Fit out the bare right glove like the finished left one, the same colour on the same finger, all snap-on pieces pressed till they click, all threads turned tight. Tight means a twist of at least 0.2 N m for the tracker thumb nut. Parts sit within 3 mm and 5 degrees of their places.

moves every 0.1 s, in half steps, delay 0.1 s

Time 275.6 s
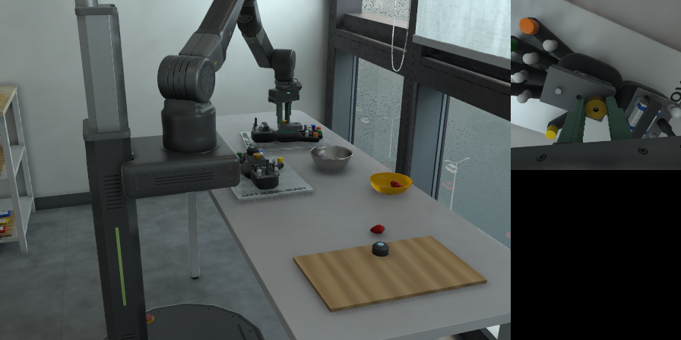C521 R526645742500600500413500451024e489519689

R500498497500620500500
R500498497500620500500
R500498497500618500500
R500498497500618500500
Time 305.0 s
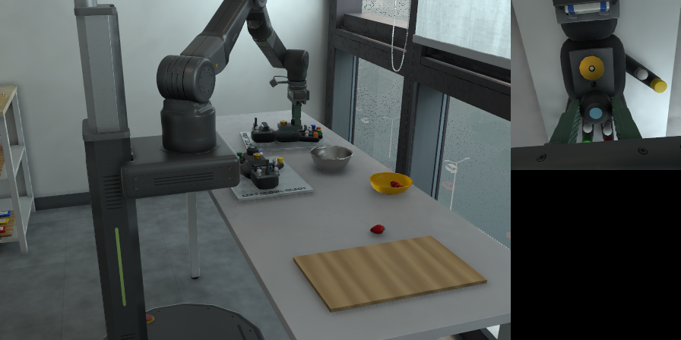C521 R538645744500600500484500599036e495525690

hold
R500492497
hold
R500496497
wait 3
R500498497500500500540
R500498497500500500540
R500498497500500500540
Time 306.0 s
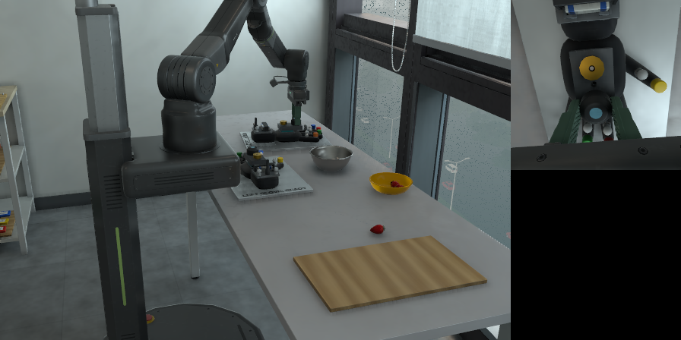C521 R538645744500600500484500599036e495524689

R500498497500500500540
R500498497500500500540
R497498498500500500533
hold
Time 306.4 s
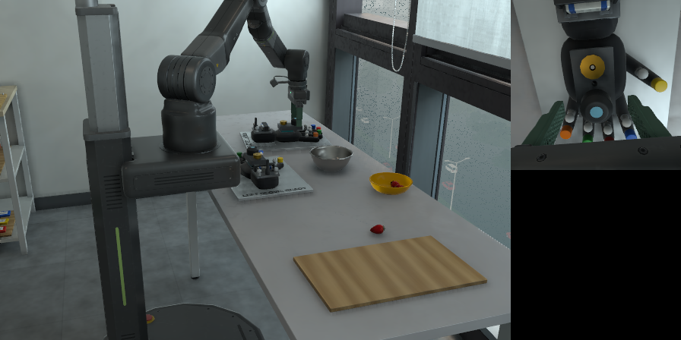C521 R538645744500600500484500599076e495524689

hold
hold
hold
R498496499
R497476498
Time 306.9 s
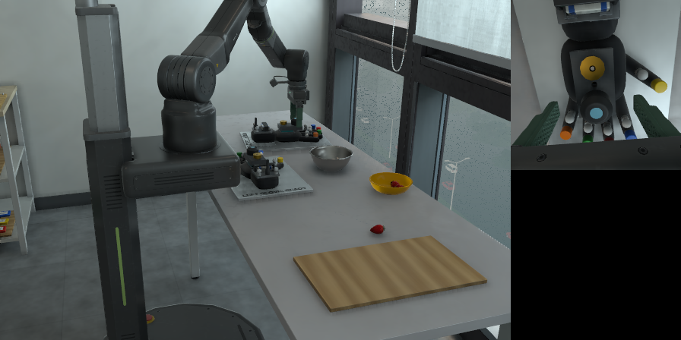C521 R537645744500600500484500599090e495524689

R494448498
R474420495
R451406492
R433398491
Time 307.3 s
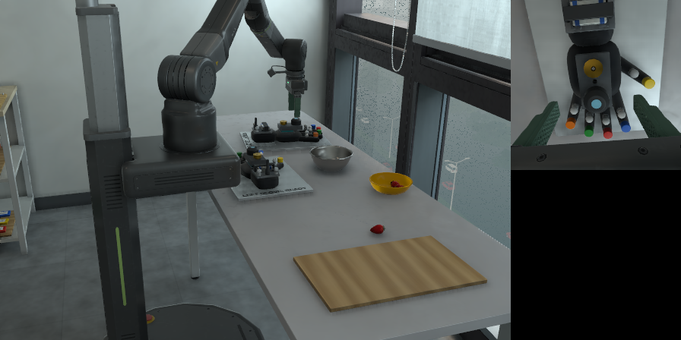C521 R534633744500600500484500599090e493518686

R425398489
R419400490
R417402489
R420414488
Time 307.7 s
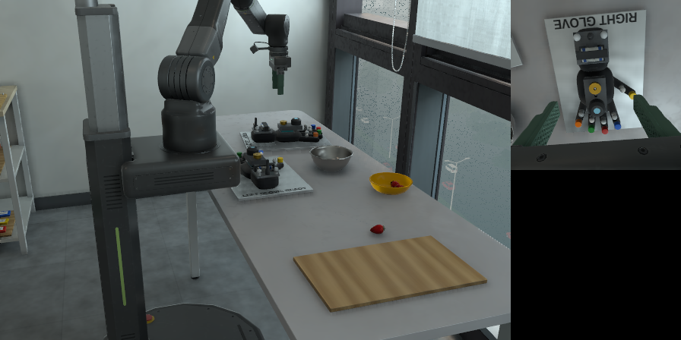C521 R518612742500600500484500599090e481501677

R425426489
R441452492
R458478492
R478496496
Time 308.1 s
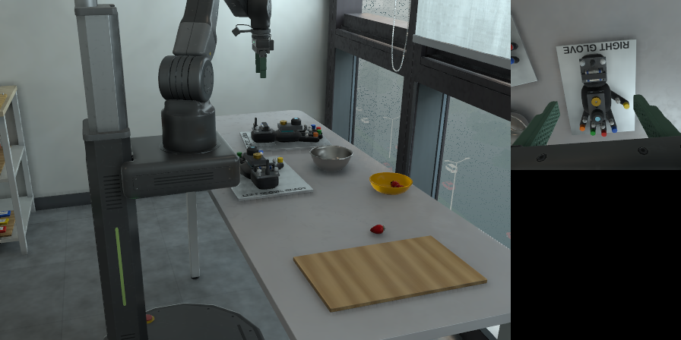C521 R504599741500600500484500599090e471491669

R491502498
R498504499
hold
hold
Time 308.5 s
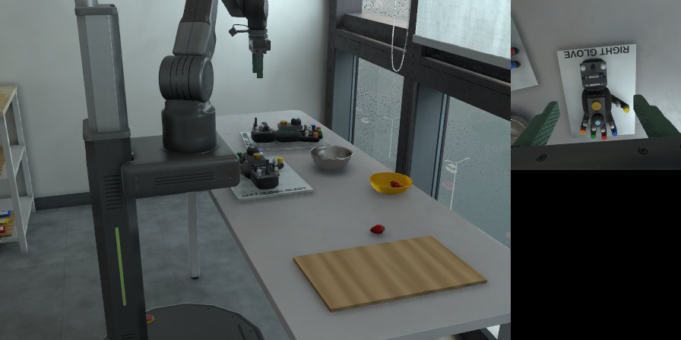C521 R502599740500600500484500599090e470491669

hold
hold
hold
hold
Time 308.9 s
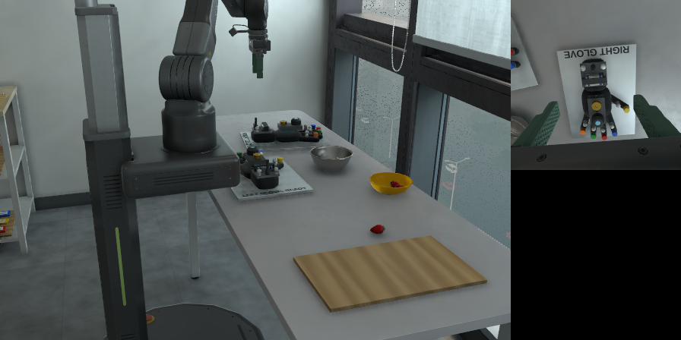C521 R502599740500600500484500599090e470491669

hold
hold
hold
hold
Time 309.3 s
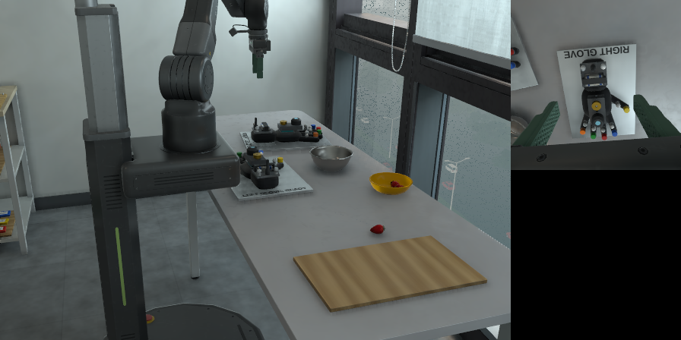C521 R502599740500600500484500599090e470491669

done
